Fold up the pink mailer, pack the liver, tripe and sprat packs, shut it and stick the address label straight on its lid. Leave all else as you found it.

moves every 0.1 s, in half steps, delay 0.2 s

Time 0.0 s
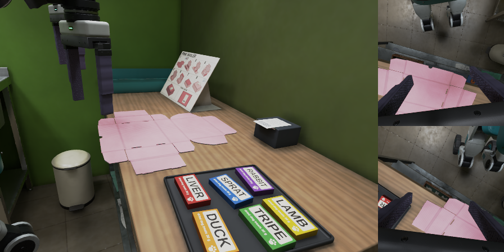C522 R443542377500600500426500568128e431487304 L403529440500600500426500567128e334475465

hold
B502500494
B508500480
B515500462
R503502499 B521499448
L503500499 B524498441
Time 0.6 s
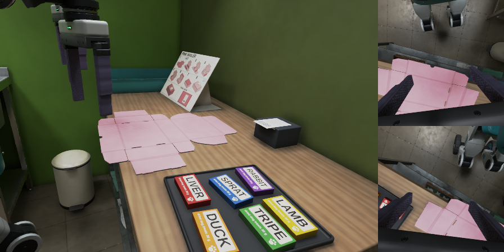C522 R444541374500600500429500571128e430487302 L407529439500600500429500570128e337475466

R501500498 B524499442
B521499449
B515499463
B507500482
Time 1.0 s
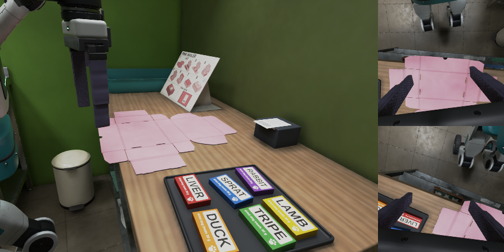C522 R449542361500600500442500582128e423487293 L424529432500600500442500582128e359475471

L498500500
R497498504
hold
hold
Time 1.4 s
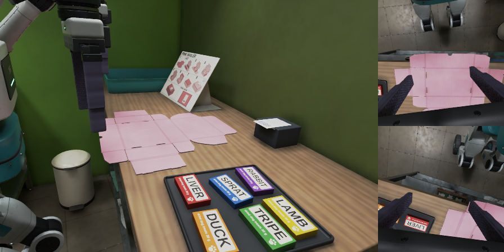C522 R450542357500600500447500585128e420487290 L428529429500600500446500584128e368475472

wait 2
E503500
E513498
E524497
E525497
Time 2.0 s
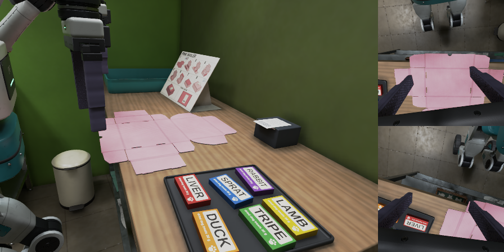C522 R450542358500600500447500585128e420487290 L428529429500600500446500584128e368475472

hold
hold
hold
hold
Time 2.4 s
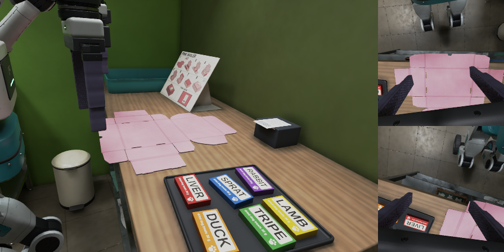C522 R450542358500600500447500585128e420487290 L428529429500600500446500584128e368475472

hold
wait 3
R502500499502504501500
R506500493502508501500
R509502488504514499500
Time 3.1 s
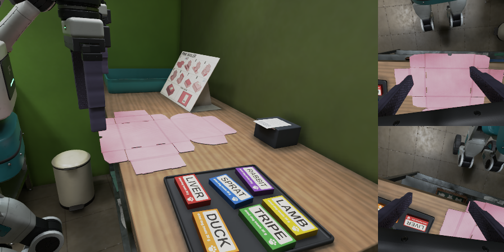C522 R450542358500600500447500585128e420487290 L428529429500600500446500584128e368475472

R510502486506520500500
R513504483508524500500
R518506480510528503500e492530475
R518510478512532503500e493534473
